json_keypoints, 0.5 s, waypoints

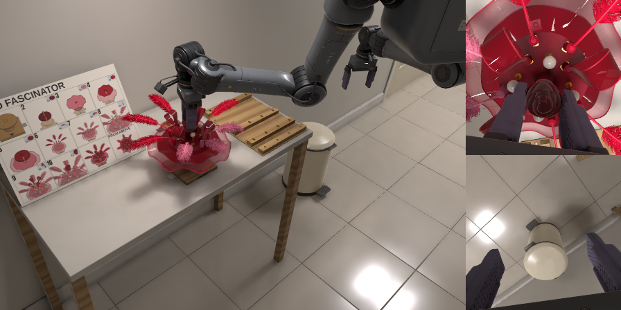R 510 -126 889, 0 0 -100, 0 100 0, 94. L 221 595 986, -1 2 -100, 99 13 0, 38. Base. Camera -804 737 1703, 75 -21 -63, -23 -97 5
{"right": {"points": [509.6, -125.6, 1009.4, 509.6, -182.5, 889.3, 509.6, -68.5, 889.4]}, "left": {"points": [222.3, 593.6, 1106.2, 250.4, 599.2, 986.0, 192.5, 591.6, 986.3]}, "base": [0.0, 0.0, 0.000]}

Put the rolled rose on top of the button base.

{"right": {"points": [509.5, -125.8, 1009.3, 509.5, -182.8, 889.3, 509.5, -68.8, 889.4]}, "left": {"points": [222.2, 593.7, 1102.3, 245.1, 598.6, 982.2, 197.7, 592.4, 982.5]}, "base": [-0.1, 0.0, 0.000]}
